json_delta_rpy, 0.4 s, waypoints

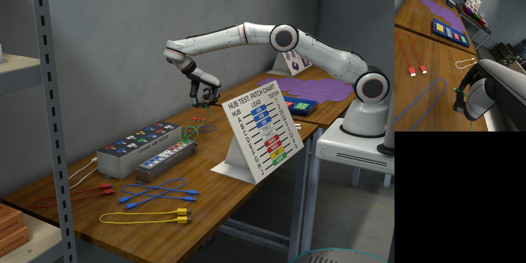R 682 115 996, -3 0 -100, -56 -83 2, 0, tips 25 54 154, 26 80 156, 9 64 89, -15 61 79, -31 60 72. Base. Camera -183 1638 1560, 48 -80 -36, -86 -51 1

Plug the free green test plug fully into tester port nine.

{"arm": {"position": {"x": 30.0, "y": 3.1, "z": 16.4}, "rotation": {"roll": -0.1, "pitch": -0.9, "yaw": 31.7}, "thumb": {"thumb_x": 1.2, "thumb_y": 9.1, "thumb_z": -4.2}, "index": {"index_x": 1.4, "index_y": -8.8, "index_z": -4.2}, "middle": {"middle_x": 0.0, "middle_y": 0.1, "middle_z": 0.0}, "ring": {"ring_x": -0.4, "ring_y": 0.5, "ring_z": -0.4}, "little": {"little_x": 0.9, "little_y": -0.4, "little_z": -0.1}}}
